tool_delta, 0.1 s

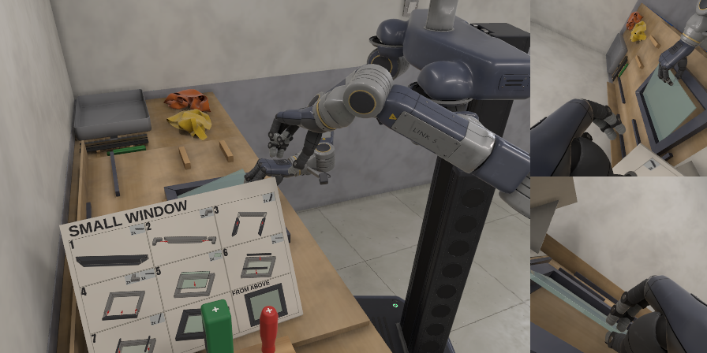R -44 668 1021, -67 71 -23, -67 -71 -23, 4, tips 15 35 125, 24 54 125, 5 55 124, -10 42 56, -22 41 51. L 37 417 757, -42 90 -7, 45 14 -88, 49, tips 15 -15 124, 24 -78 125, 6 -79 125, -10 -40 66, -22 -39 59. Base. Camera 749, 0 51 86, 100 1 0

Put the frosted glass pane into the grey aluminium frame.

R500493503502501501496t502522492i499495498m500491497r500500500l500500500 L500500500500500500499i500500500m500500500r500500500l500500500 B500500500
